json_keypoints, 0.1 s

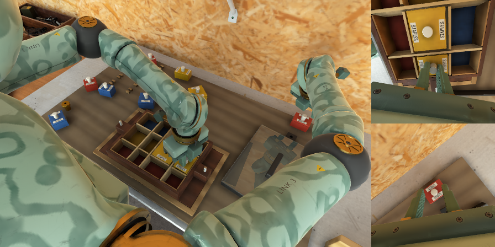R 748 -336 93, 39 -18 -90, -42 -91 0, 36. L 393 -94 68, 0 1 -100, 95 -32 0, 15. Base. Camera 114 -270 639, 53 34 -78, 54 -84 0
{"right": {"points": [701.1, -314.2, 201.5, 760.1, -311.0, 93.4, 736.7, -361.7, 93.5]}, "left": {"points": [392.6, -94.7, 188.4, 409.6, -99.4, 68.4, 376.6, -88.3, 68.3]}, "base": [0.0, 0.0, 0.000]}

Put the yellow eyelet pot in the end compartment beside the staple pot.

{"right": {"points": [700.9, -313.7, 197.5, 759.9, -310.6, 89.4, 736.5, -361.3, 89.5]}, "left": {"points": [392.5, -94.5, 188.3, 406.7, -98.3, 68.4, 379.4, -89.1, 68.3]}, "base": [-0.1, -0.1, 0.000]}
